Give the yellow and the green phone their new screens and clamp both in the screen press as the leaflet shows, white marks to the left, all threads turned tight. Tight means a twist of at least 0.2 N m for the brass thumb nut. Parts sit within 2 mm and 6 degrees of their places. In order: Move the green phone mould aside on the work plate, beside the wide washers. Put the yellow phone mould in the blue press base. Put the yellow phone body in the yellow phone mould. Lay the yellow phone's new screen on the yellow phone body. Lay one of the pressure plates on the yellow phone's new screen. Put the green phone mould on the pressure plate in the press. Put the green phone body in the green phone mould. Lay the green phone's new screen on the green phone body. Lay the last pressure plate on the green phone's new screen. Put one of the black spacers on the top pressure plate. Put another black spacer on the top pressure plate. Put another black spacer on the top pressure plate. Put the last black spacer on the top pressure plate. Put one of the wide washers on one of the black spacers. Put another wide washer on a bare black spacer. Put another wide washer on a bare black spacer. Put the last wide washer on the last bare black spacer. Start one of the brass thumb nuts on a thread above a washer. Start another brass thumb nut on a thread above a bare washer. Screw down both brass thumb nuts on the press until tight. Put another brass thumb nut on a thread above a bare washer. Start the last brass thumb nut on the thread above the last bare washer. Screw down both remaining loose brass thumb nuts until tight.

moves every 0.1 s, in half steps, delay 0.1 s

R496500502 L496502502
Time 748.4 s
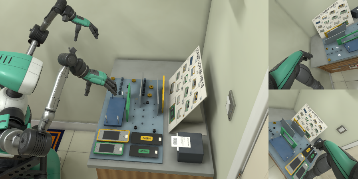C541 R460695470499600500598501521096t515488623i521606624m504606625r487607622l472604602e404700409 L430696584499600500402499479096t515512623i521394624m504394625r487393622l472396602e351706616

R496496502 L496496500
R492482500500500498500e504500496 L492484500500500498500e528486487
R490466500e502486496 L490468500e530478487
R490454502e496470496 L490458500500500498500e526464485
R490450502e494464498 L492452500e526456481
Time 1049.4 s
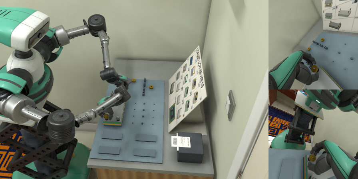C541 R460752488499600501419499559030t515524624i524569625m506569625r490541566l479539559e428686414 L479752532499600500457500410031t515476624i523431626m506430626r490460566l478461559e443678588

hold
hold
Rt500504500i500495500m500496500 Lt500495500i500506500m500506500
hold
Ri500495500m500496500 Li500506500m500506499
R498500500498506500500t500503500i500495500m500496500 L496500502500508500500t500496500i500506500m500506499
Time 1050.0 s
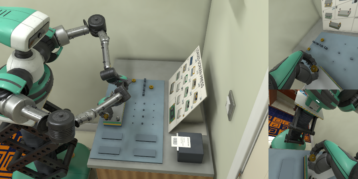C541 R460752488499600501419499559023t515528624i524565626m506566625r490541566l479539559e428686414 L479752532499600500456500410021t515472624i523436626m506435626r490460566l478461559e443678588

R498500500498542500500t500503500i500499500m500495500e490500482 L498500500500544500500t500501500i500506500m500501499
R496502498500582498500m500501500 L498502500500582500500t501497499i500502499m500502499
R496502498500604498500t500501500i499496499m500499499e454490437 L496502500498602500500t501491497i499503498m500503498r500500498l501500498e464488565
R496502498500608500500t501505499i499494499m500497499r500500498l500500499 L494500500498606500500t501487497i499503498m500505498r500500497
R498500500500604500500t502509498i499492498m500493498r500500497l501500497e461470461 L496500500500602500500t499488497i499505498l501499497
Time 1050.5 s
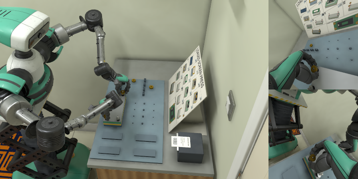C541 R460752488499600499475500597021t514529624i524564626m506566625r490541566l479539559e418682401 L479752532498600500409498459019t516471624i524438625m506436625r490460564l479461558e435675602

R498500500500600498500t502510498e469450477 L496500502500598500500m500506498r500500497
R500500500500586498500t502510497r500500497l501501497e484438496 L498500502498586498500t498490497r500500497l501500498
R498500500500570498500t501509497r500500497l501501497 L498500502498570498500l500500498
R498500500500560498500 L498500502498560500500r500500497l500500498e475502523
R496502500500558500500r500500497l500500498e506486512 L498500502498558500500
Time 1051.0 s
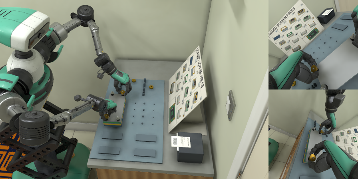C541 R460752488498600500541501591019t516530624i524563626m506564625r490541562l479540555e413669398 L479752532499600501403499526018t516470624i524438625m507436625r490460561l479460555e424677615

R496502500500564500500 L498500502498562500500r500499497l500499498
R498502500500570500500t500510497r500501497l500500498e510574486 L498502502500568502500
R498502500498572500500 L498500502498570502500
R500502498500572498500 L498500502498568500500t498490498r500499498l500499498
R500500500498570498500r500501498l500501499 L498502504498568500500
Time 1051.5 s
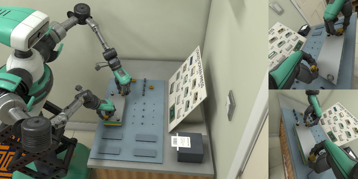C541 R460752489498600501589501546019t516530624i524563626m506564625r490541558l479540552e414676398 L479752532499600501440499580018t516470624i524438625m507436625r490459558l478459552e418676620

R500500500498570500500 L500502502498570500500
R500502500498576500500 L500500502498576502500r500498499
R500502500498584500500e554512567 L498500502498584502500
R500502500498594500500t500510498r499501499l500501499e556508579 L498500500498594502500
R500500500498602500500e552508587 L500500500498602502500t497491497
